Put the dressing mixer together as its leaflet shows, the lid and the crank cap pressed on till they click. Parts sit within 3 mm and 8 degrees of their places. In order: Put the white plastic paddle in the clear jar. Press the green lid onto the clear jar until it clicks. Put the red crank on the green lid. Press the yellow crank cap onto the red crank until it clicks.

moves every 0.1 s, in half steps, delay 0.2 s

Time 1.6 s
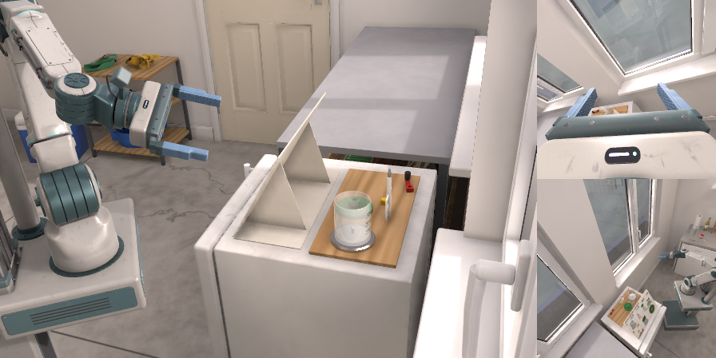C530 R466597469596529497484541410110e361559540

hold
B499500496
B497500487
B493500473
R498500498 B490500458
B486501445
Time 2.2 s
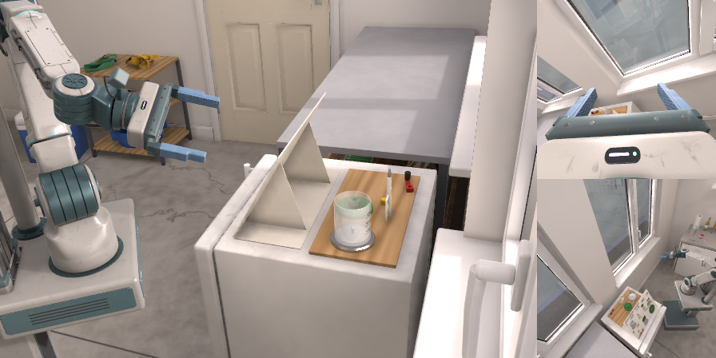C530 R465597467596529495483541410110e361559540

B484501435
B482501428
B481501424
R500500498 B479502420
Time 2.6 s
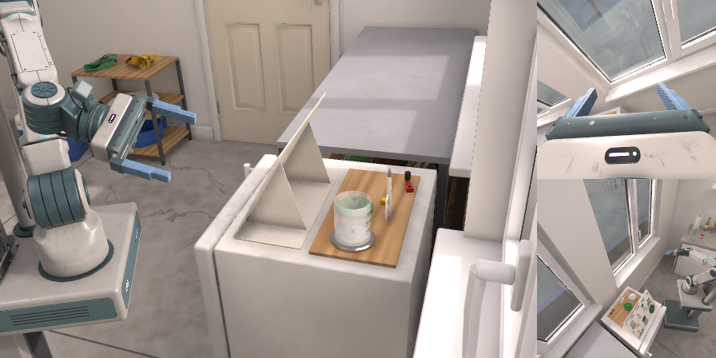C530 R453598450594529480469541414110e361559539

B479502418
B480502420
B482501427
B483501434
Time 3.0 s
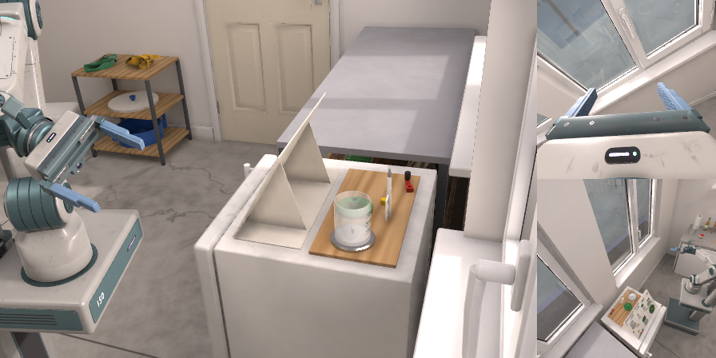C530 R431597430587529459450541424110e363559538

B485501443
R501500502 B488501453
B492501467
B495500481
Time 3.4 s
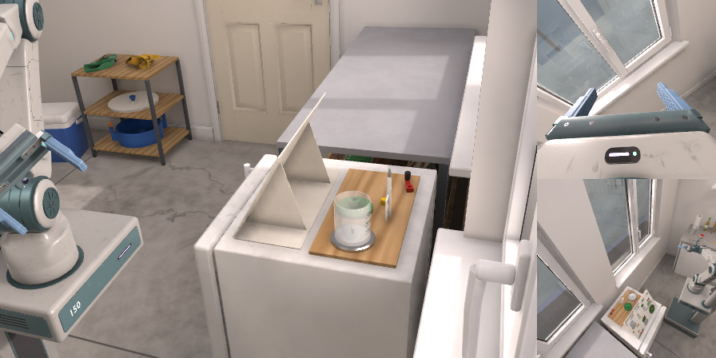C530 R411597418578529444437541434110e363559536

R502500499 B500500493
R503500501 B508500501
B518501505
B529501507
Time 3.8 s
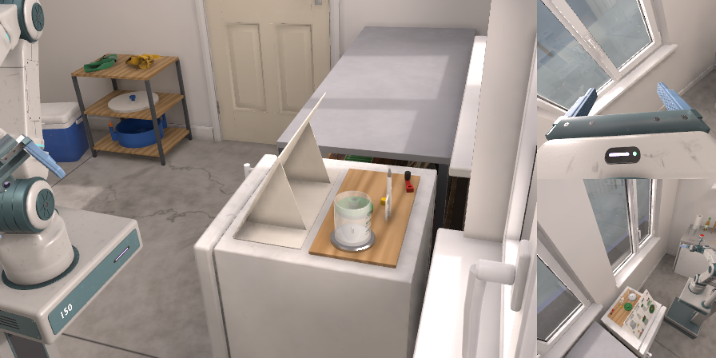C530 R406597416575529440434541437110e364559536

B539501508
B549501507
B557501510
R502500499 B563501512
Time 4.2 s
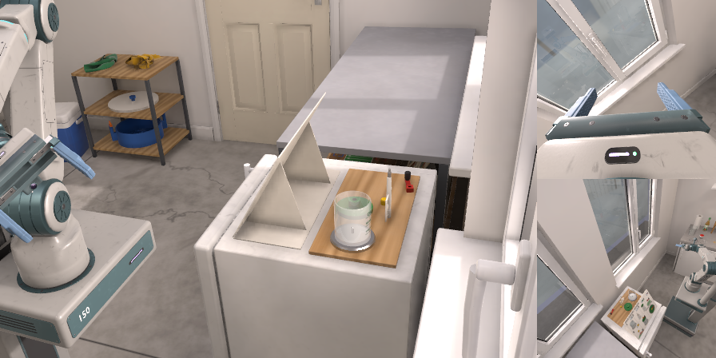C530 R420597413576529442435541436110e373559533

B567501513
B570501514
B572501515
B571501515
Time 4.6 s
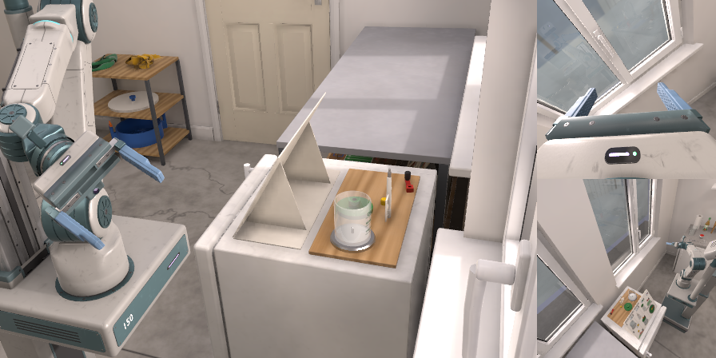C530 R447597407578529445438541433110e395559525

B569501515
B564501514
B559501513
B551501510
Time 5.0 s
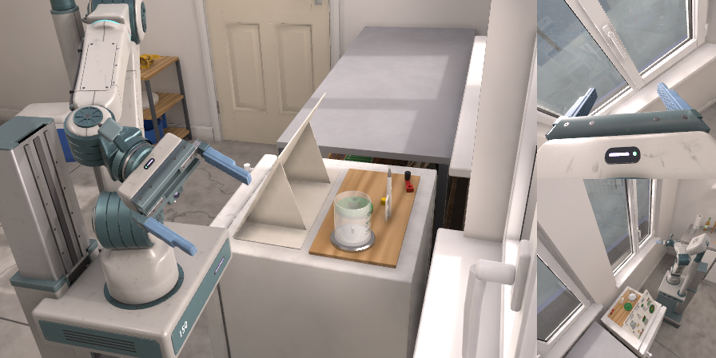C530 R482598401581529449441541430110e427559516

B542500508
B532500506
B522500505
B512500504
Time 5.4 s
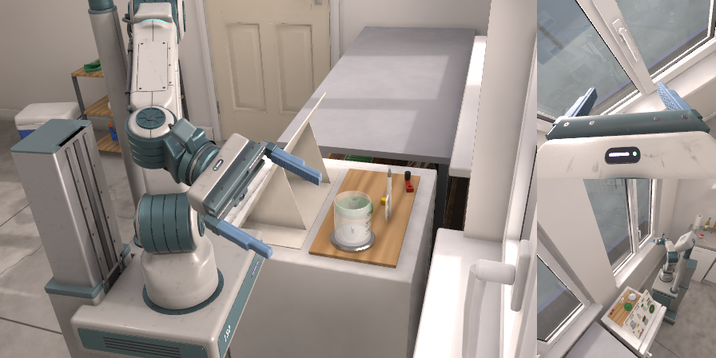C530 R500598398582529451443541429110e440559512

hold
hold
hold
hold
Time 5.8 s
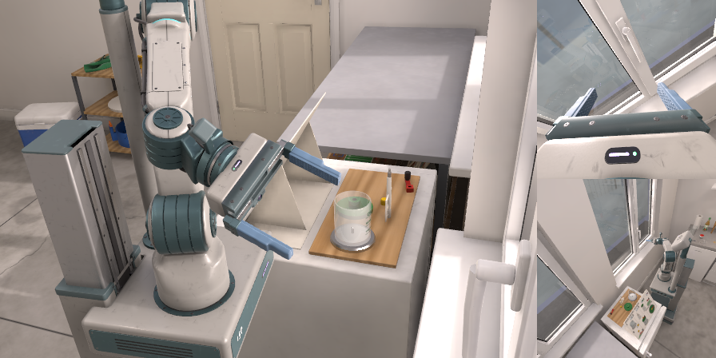C530 R504597397582529451443541429110e446559511

R524512513503492501500 B500500500
R547522526506484504500
R567532540506476506500
R574536548507472508500
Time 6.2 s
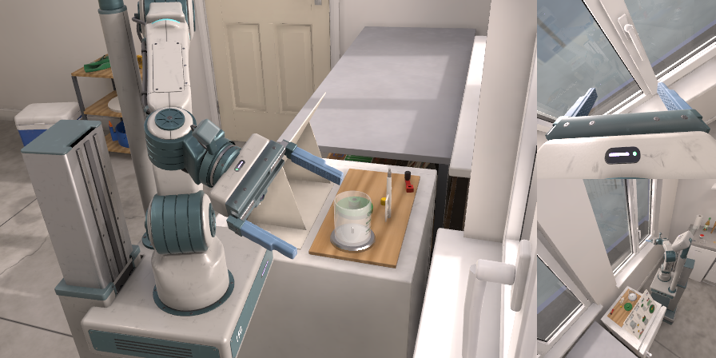C530 R509600400584531456446542427110e445559509

R581540561509468507500
R584542570508466510497e499486466
R585542578506466511500e502488470
R580540584506466511500e500488468
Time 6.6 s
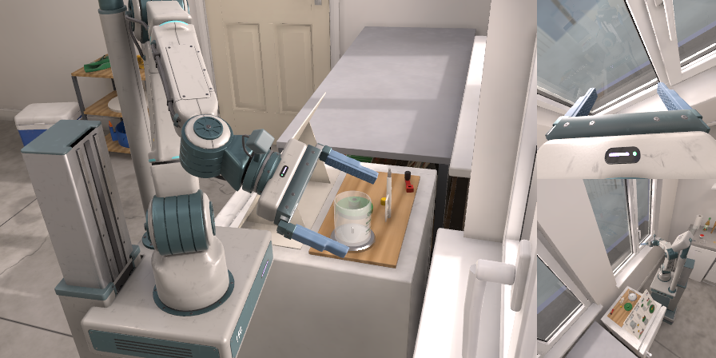C530 R523607410589537474459543420110e444556504

R574538589506466511500e497490467
R568538591503466509500e500490468
R564538596501468510500e502490470
R560538600500468511497e503490467
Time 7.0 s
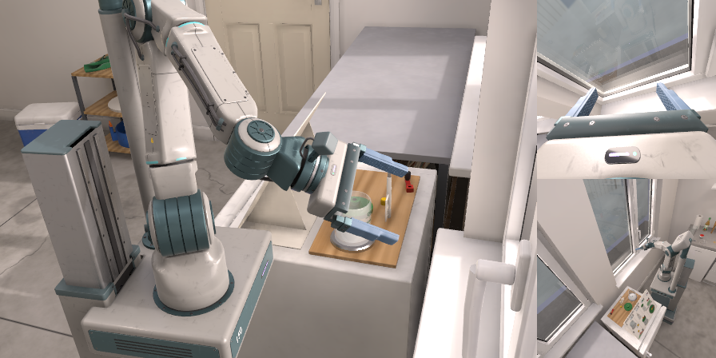C530 R539615427589545497475543413107e444554498

R555536602499468509500e505490466
R548536602499470509500
R543536606497470510500
R540534607496470508500
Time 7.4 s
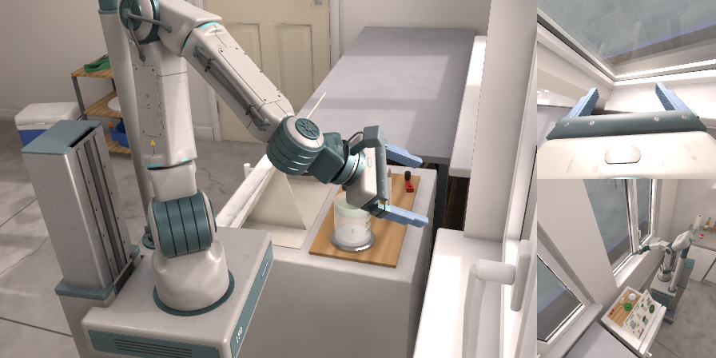C530 R553624450584551518494542409104e445552490

R538534608496472506500
R533536607496472506497
R528536609494472506500
R524534610494474506500
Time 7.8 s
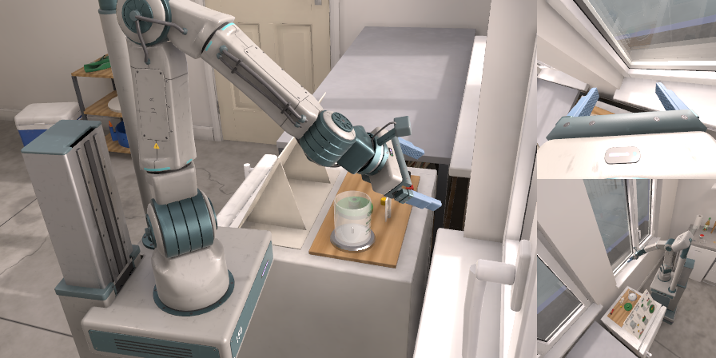C530 R560630469577556531508539408104e446550483

R520534612494476506500
R518536610493476505500
R515538609491476505500e568512410
R511538611491478505497e581522412
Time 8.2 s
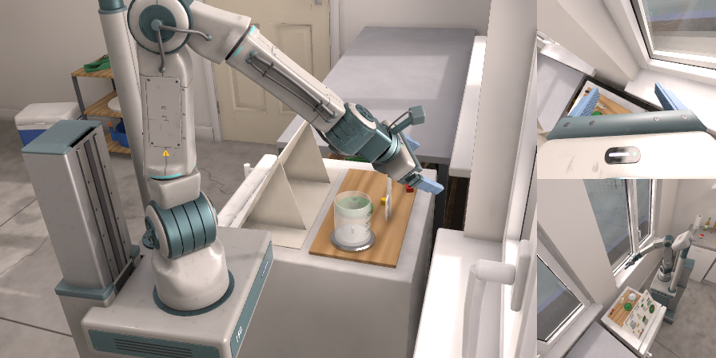C530 R565638495567561543525535410101e456550466

R509538609492480503500
R503540611491480503500e593532463
R502540609491482503500e597536481
R500540610490484501497e607546484
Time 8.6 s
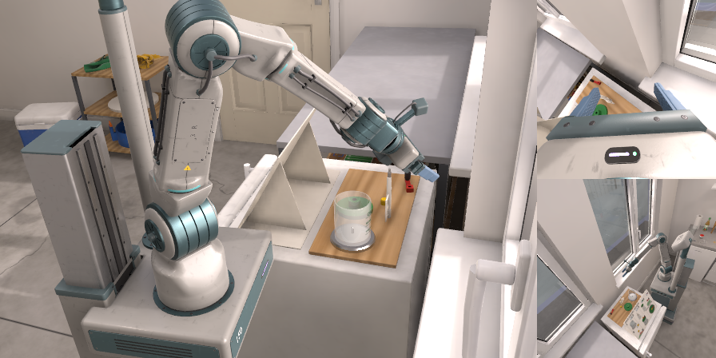C530 R567645515559565548536531412098e469554453

R495546606489486504500e607552496
R496546603489488504500e596550526
R491550603485490505500e586546551
R491554601482492504497e579548563
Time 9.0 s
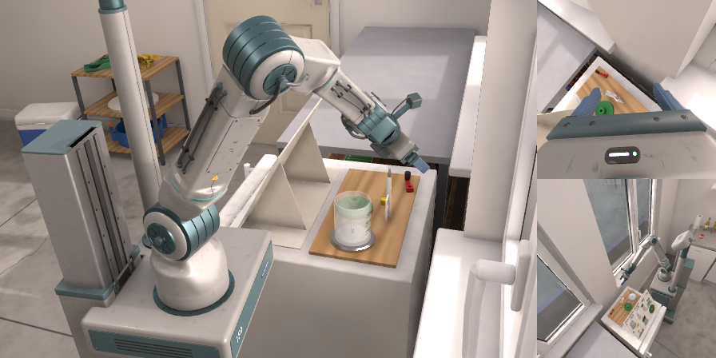C530 R568654537552570549545525415095e491563450

R491560594479496505500
R491564588475500507500
R488562570471502508500
R489556548471504508500
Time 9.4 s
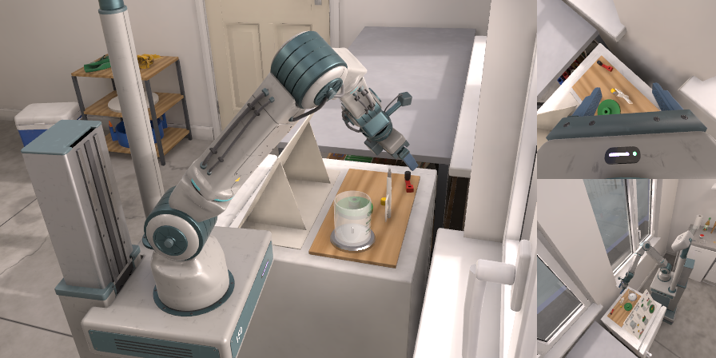C530 R566667560547579539548514413092e511576467

R492542524475504507500
R494528513482504504497
R497512503491502503497
hold
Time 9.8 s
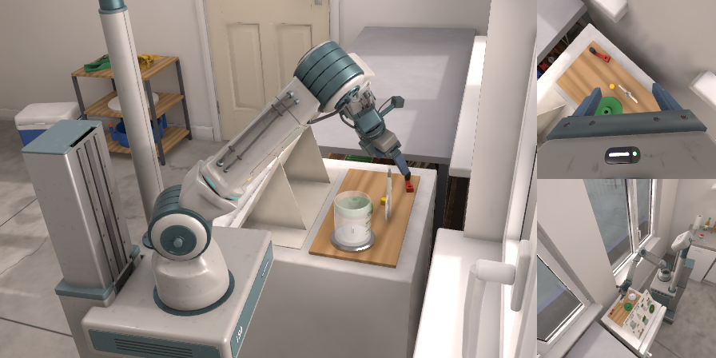C530 R564677567544587523545501411089e517583480

hold
hold
R498500501
hold
hold
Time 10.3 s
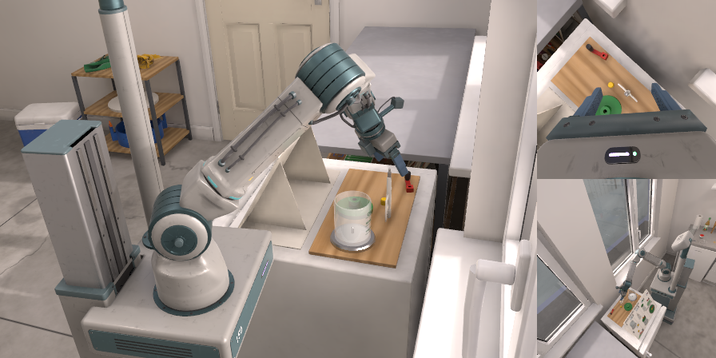C530 R564677567543588522545500411089e517584481

hold
R500520500500500500476
R500542500500500500460
R500558500500500500466
R500558500500502500482
R499548498
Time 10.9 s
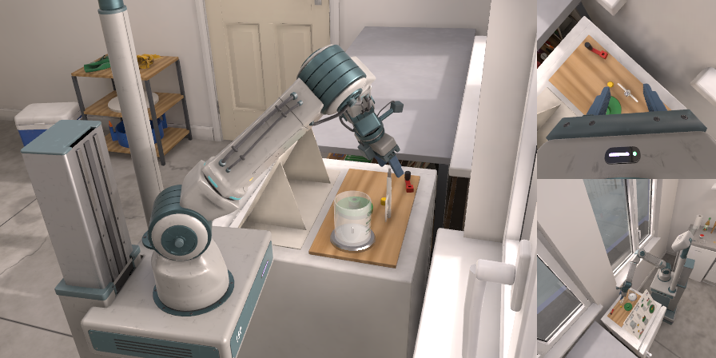C530 R564681567543588522545500411049e518585482

R500536500
R502518499
R500506500
hold
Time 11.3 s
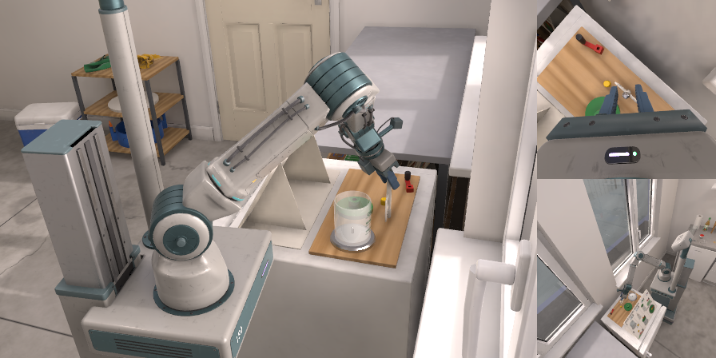C530 R564691567543588521544500410031e521590485

R499500498500500500469
hold
hold
hold
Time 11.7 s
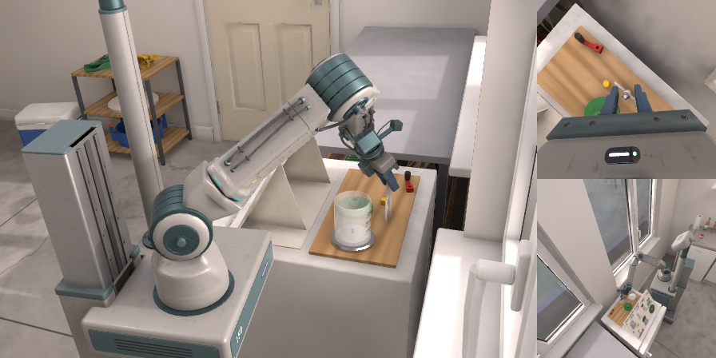C530 R564692567543588521544500410013e521590485

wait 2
R500482500
R500462500
R497446499e487478481
R497440497500498500500
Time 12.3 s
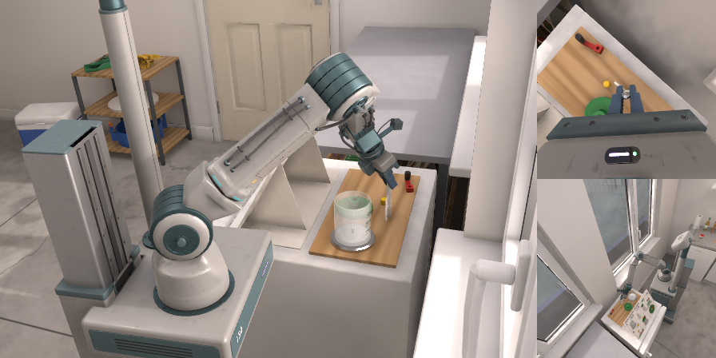C530 R564690567543588521544500410011e521590485

R487426488500492500500
R475410477500488500500
R455406463502482499500
R443414452500476500500
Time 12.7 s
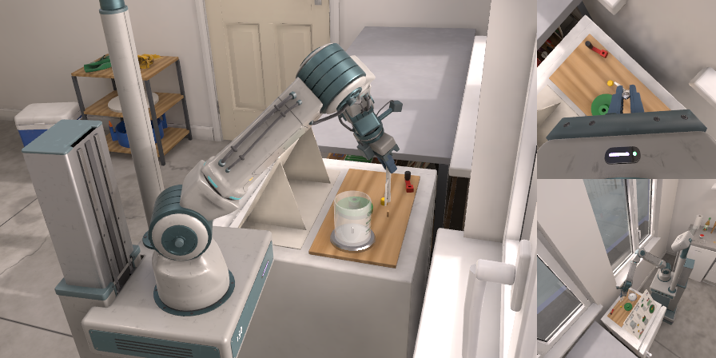C530 R563676566543588523547500412011e517584480

R433430441500470500500
R424444435501468502500e441456404
R424464434501468502500
R430482440501470502500
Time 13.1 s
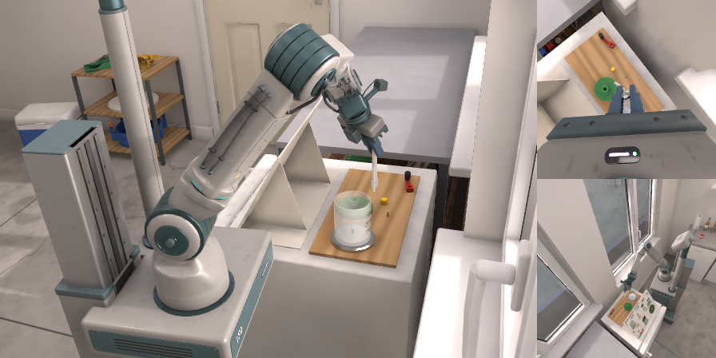C530 R551660555539587530562500421011e505571466

R449504458501478502500
R471518476501486502500
R488518491
hold
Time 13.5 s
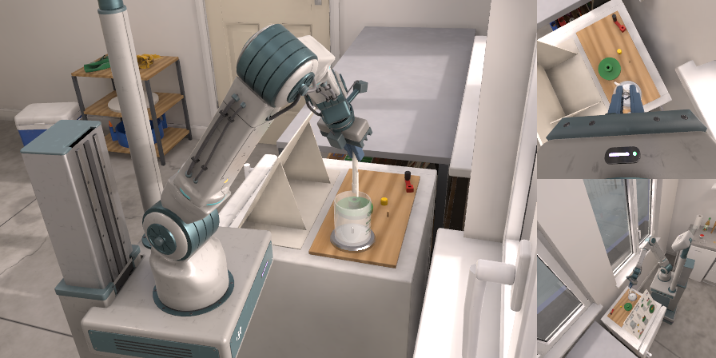C530 R538658544532587537575500434011e496566449

hold
R499500498
hold
R500508500
R500520500
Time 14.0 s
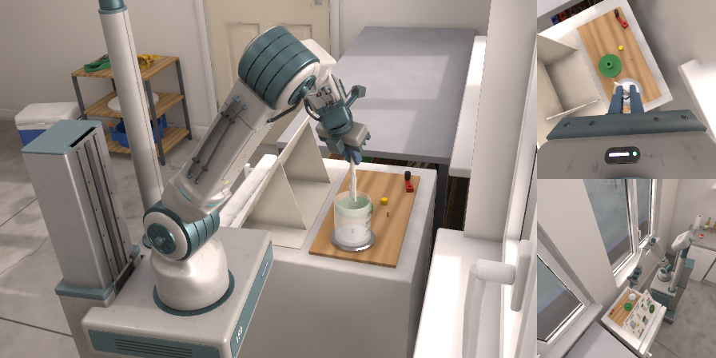C530 R537659544531587537576500435011e496567448

R498538501
R498550501
R498560501
R500564500
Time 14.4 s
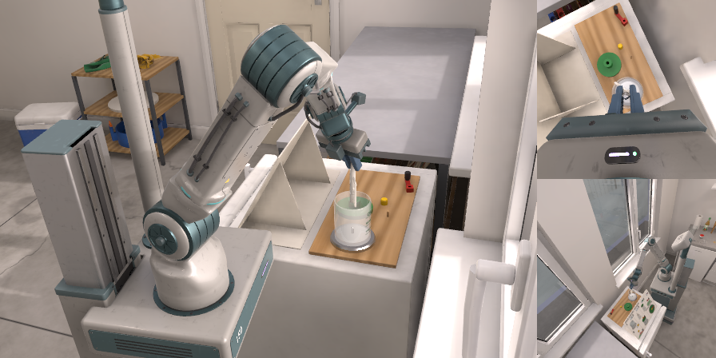C530 R537665544531587537576501435011e497567451

R500562500e526514533
R499556498e528518526
R499544498e526518519
R500534500
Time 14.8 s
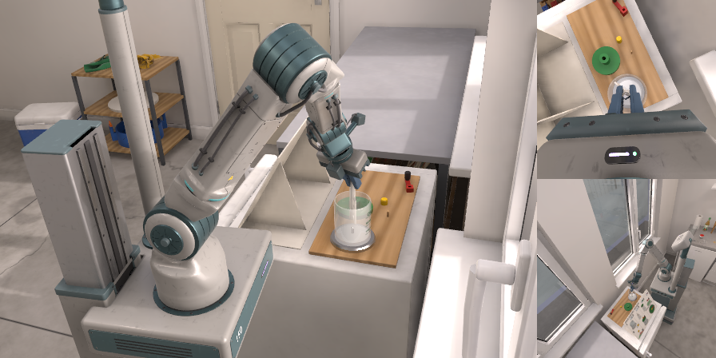C530 R537677544531588537576501435011e501568458

R500526500499500498500
R500522500
R499520498
R502518499
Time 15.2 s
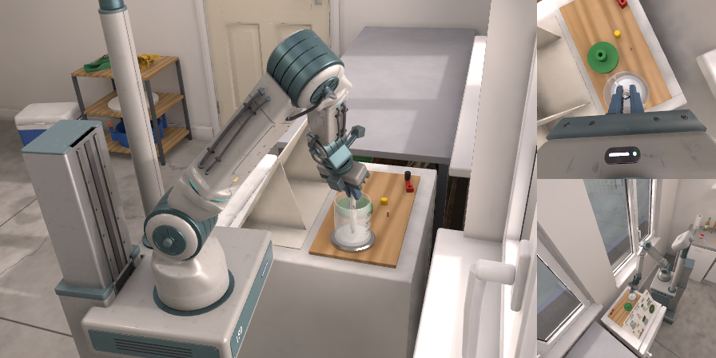C530 R537685544531587537576500435011e507573461

R502512499
hold
hold
R502500499500500500525
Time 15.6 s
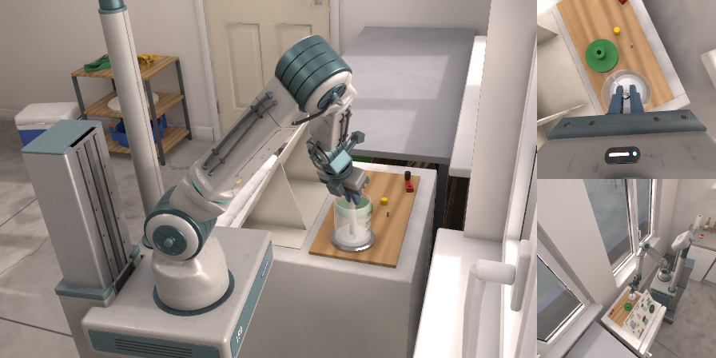C530 R537687544531587537576500435011e509574461

hold
R500500500
hold
R498496501
R500480500
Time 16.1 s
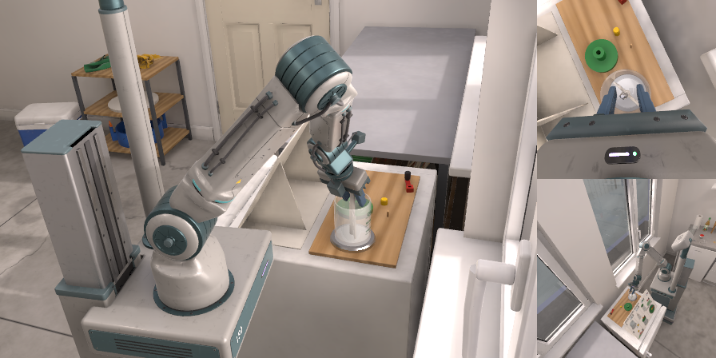C530 R537688544531587537576501435036e509575461

R500462500
R500448500
R501444502
R502442512498496501500
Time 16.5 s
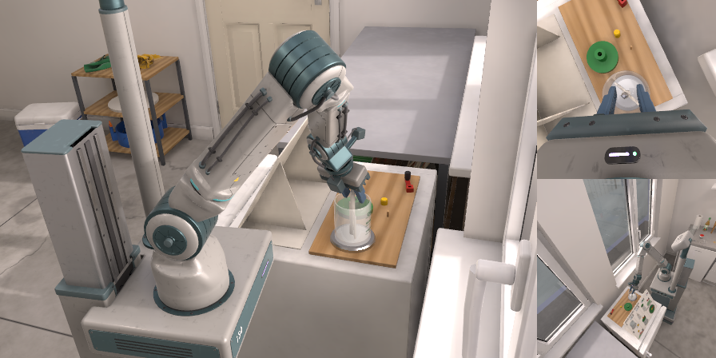C530 R537684544531587537576500435036e506571461

R504446528496490501515
R507472550495480504500
R511504568491474505522
R513536580489470506500
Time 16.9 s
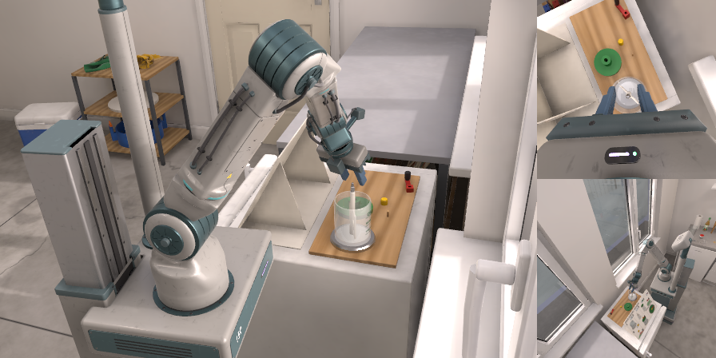C530 R537672547530588537578499437051e500567459

R511558585489468506517
R510572581491470505500
R509578575493472505500
R508578565493476505500
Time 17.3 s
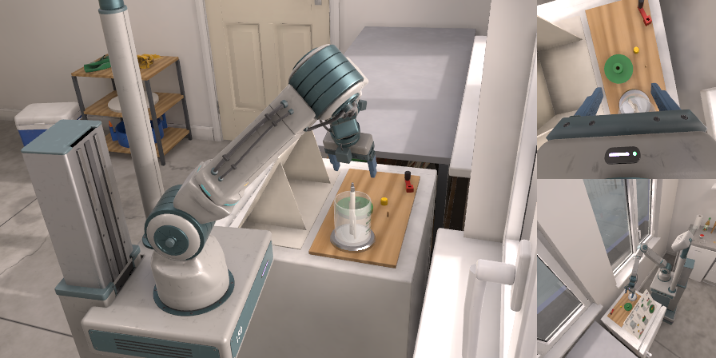C530 R540677562519591536589499454090e517582466

R508574552494480502500
R506560536496486501500
R503542520498492501500
R501522508
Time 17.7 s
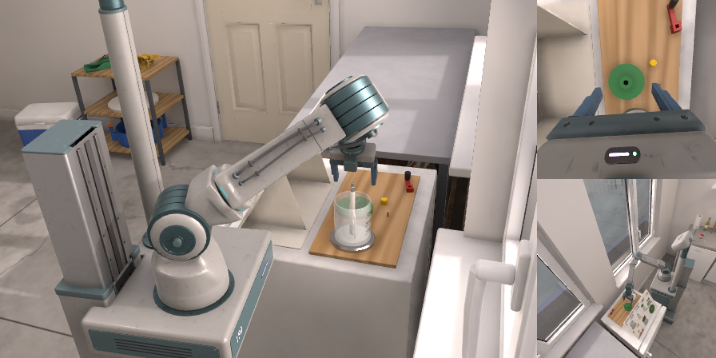C530 R542693576510594533596500471090e528599479

hold
hold
hold
hold
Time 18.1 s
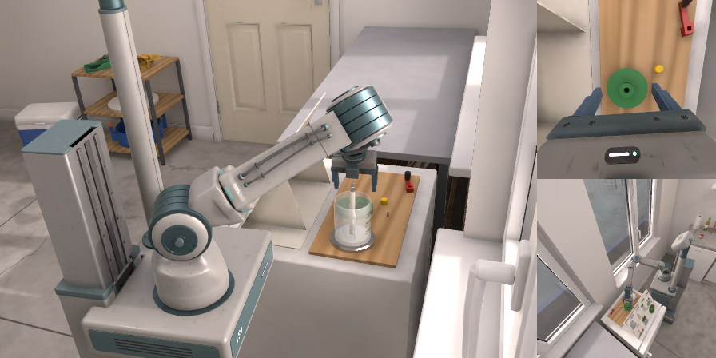C530 R542699579508594532597500474090e530604483

hold
R499516498500500500484
R497534499500500500469e508520506
R497544499
R499544498500500500492
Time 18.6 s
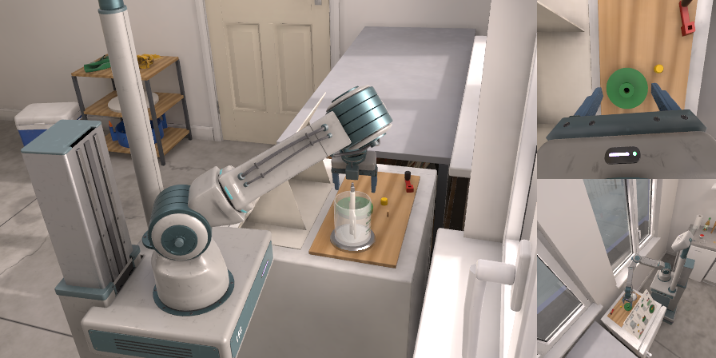C530 R542701579508594533597500474072e530604483

R500536500
R500528500
R500516500
hold
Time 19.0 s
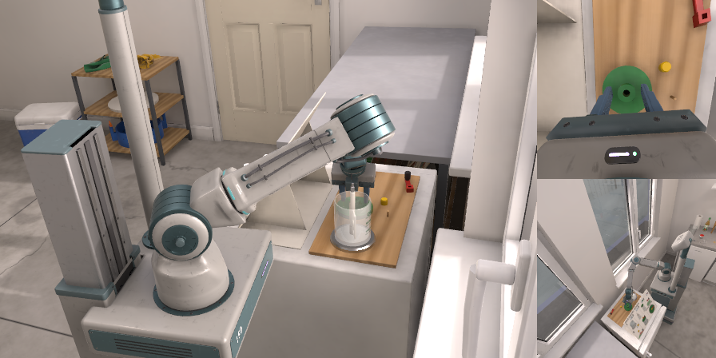C530 R542709579508594532597500474051e532609485

hold
R498498501500500500460
R499500498500500500460
R499500498500500500467
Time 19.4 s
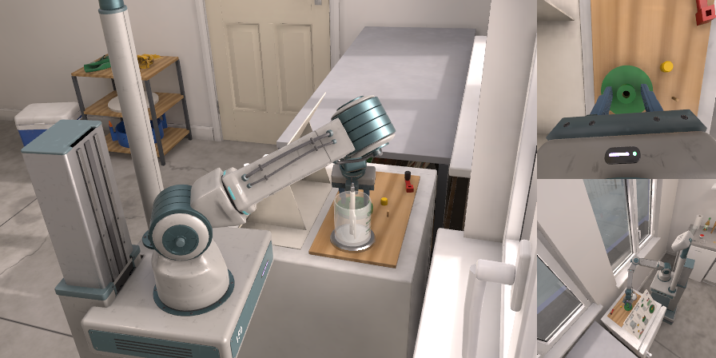C530 R542711579508594533597500474033e532610485

hold
R500500500
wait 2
R500480500
R500456500
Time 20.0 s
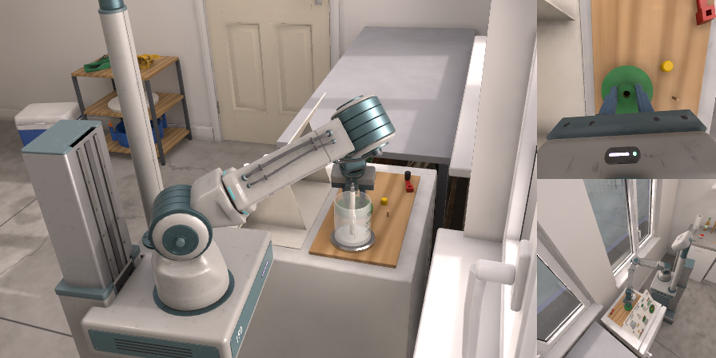C530 R542711579508594532597500474031e532610485

R501426496500502500500
R499408490500504500500
R498394482500510500500
R495390472500514500500
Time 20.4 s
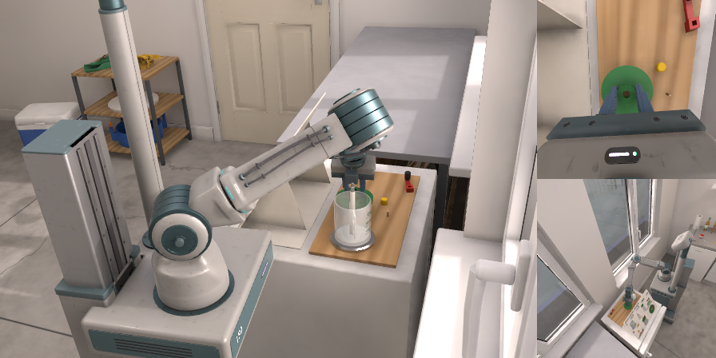C530 R542700578509594533596500473031e531605483

R494392458500522500500
R493398445500528500500
R491410433498534501500e444426443
R489426426498538501500
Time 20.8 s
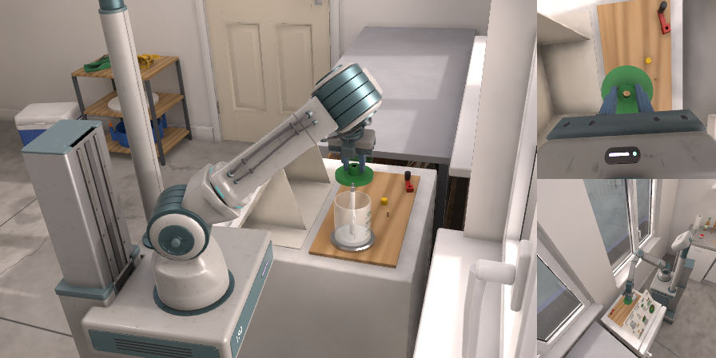C530 R541678571513594532592500461031e523591475

R489446421500540500500
R489464421500540500500
R489486426498538501500
R490506436498534501500
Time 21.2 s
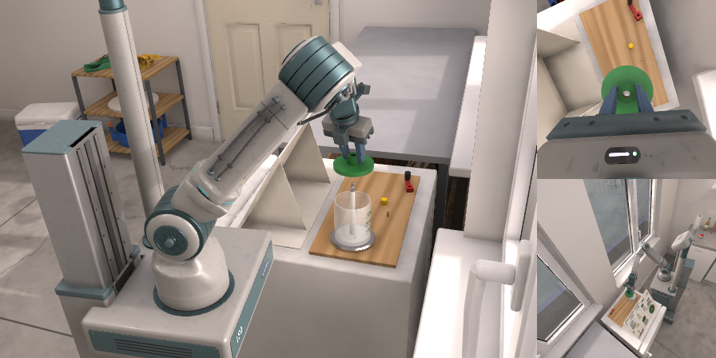C530 R539664556521594527579500438031e510575463

R495524455500524500500
R497530473500512500500
R499522490
hold
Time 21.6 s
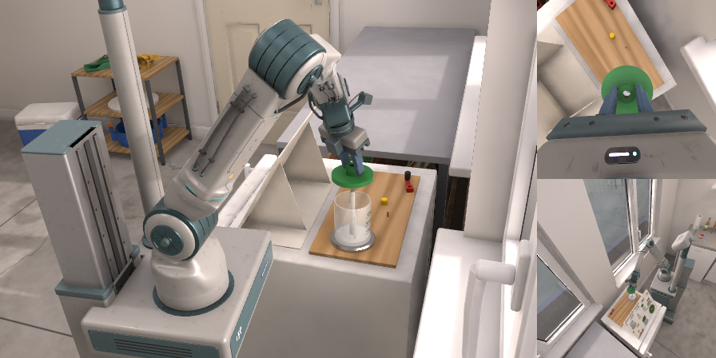C530 R537667544526594522564500423031e500567460

R498500501500500500500
R500500500
R500502500
R500508500
R500514500
